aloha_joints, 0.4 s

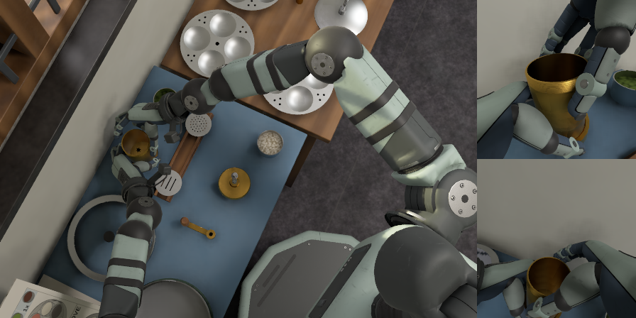R joints 110 15 32 83 -7 0 -5, 610 -6 88, -9 60 -79, 99 14 -1, 73, tips 12 -3 105, 19 82 106, 5 83 105, -9 34 55. L joints 91 21 52 85 6 25 -8, 608 -3 16, 13 -66 -74, -98 -20 0, 64, tips 12 0 105, 19 -76 106, 5 -77 105, -9 -36 46. Torso joints 705. Base. Camera 252 124 1272, 13 -19 -97, -80 -61 1
[1.582, 0.359, 0.907, 1.487, 0.097, 0.442, -0.136, 0.79, 0.012, 0.000, 0.105, 0.019, -0.076, 0.106, 0.005, -0.077, 0.105, -0.009, -0.036, 0.046, 1.920, 0.255, 0.557, 1.451, -0.115, 0.005, -0.085, 0.90, 0.012, -0.003, 0.105, 0.019, 0.082, 0.106, 0.005, 0.083, 0.105, -0.009, 0.034, 0.055, 0.705, 0.000, 0.000, 0.000]

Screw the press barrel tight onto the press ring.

[1.580, 0.358, 0.909, 1.483, 0.102, 0.436, -0.131, 0.61, 0.015, -0.040, 0.099, 0.017, -0.058, 0.105, 0.005, -0.057, 0.102, -0.009, -0.036, 0.047, 1.696, 0.179, 0.570, 0.873, -0.396, -0.725, -0.309, 0.76, 0.012, 0.002, 0.105, 0.019, 0.076, 0.106, 0.005, 0.074, 0.105, -0.009, 0.034, 0.055, 0.705, 0.000, 0.000, 0.000]
